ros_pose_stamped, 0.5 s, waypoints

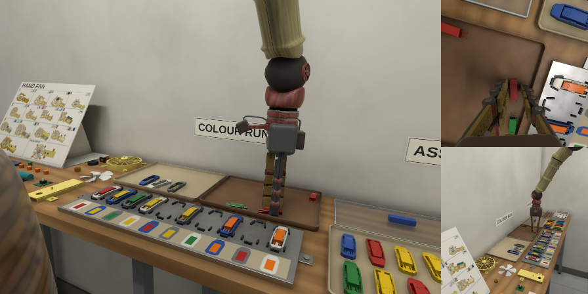R 603 -171 29, -1 0 -100, -96 -29 1, 25. Base. Camera 85 -257 267, 90 38 -22, 40 -92 4
pose: {position: {x: 0.6031, y: -0.1707, z: 0.0287}, orientation: {x: 0.803, y: -0.596, z: -0.004, w: 0.002}}
gripper: {position: 0.0251}
base: {forward: 0.0000, left: 0.0000, turn_left: 0.000}

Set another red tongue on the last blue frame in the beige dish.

pose: {position: {x: 0.6036, y: -0.1709, z: 0.0278}, orientation: {x: 0.803, y: -0.596, z: 0.000, w: 0.000}}
gripper: {position: 0.0081}
